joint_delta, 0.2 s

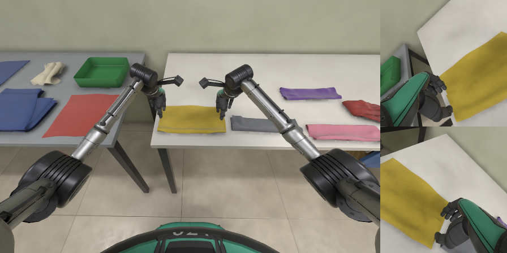R joints 43 20 -39 82 27 -84 31, 559 -129 865, -25 0 -97, 97 1 -25, 41, tips 15 19 124, 21 74 126, 4 75 126, -12 75 121, -27 77 109. L joints 42 15 -33 79 21 -85 28, 567 123 867, -25 0 -97, -97 0 25, 40, tips 15 -19 125, 21 -74 126, 4 -75 125, -12 -75 122, -27 -77 109. Torso joints 311. Base. Head 0 49. Camera 104 0 1359, 61 0 -79, 0 -100 0

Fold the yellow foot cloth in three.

R463535491576486509534500t500500500i500501500m500500500r500500500 L456523499574481507524500t500500500i500500500m500500500r500500500l500500500 B500500500
